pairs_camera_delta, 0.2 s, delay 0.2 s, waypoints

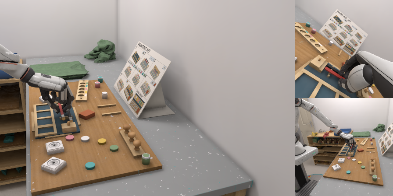R -379 44 1257, 14 88 46, 93 -28 25, 8, tips 21 53 176, 34 82 178, 9 82 178, -15 61 79, -31 59 72. Base. Camera 1416, 4 -92 -40

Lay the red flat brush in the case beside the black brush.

position x=+0 y=+5 z=+2 grip=-8 thumb thumb_x=+1 thumb_y=+11 thumb_z=-3 index index_x=-1 index_y=-5 index_z=-1 middle middle_x=+0 middle_y=-5 middle_z=-2 ring ring_x=+0 ring_y=+1 ring_z=+0 little little_x=+1 little_y=+0 little_z=+0
